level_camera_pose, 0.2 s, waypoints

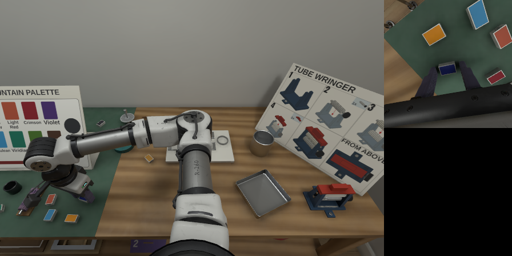R -347 582 275, 0 100 1, -95 0 30, 46. Base. Head 0 45. Camera 603, 0 71 71, 100 0 0
R413645319500600501405500530046 B500500500 E500500

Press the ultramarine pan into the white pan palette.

R413646319500600501405500530006
